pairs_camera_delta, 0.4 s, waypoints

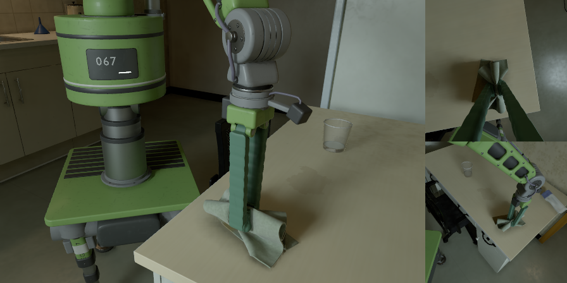R 59 137 602, -1 91 40, -58 32 -75, 6. Camera 1157, 1 -92 -39

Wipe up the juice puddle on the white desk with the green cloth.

position x=-8 y=+20 z=-5 rotation rx=-0.6 ry=+0.1 rz=+0.0 grip=-1
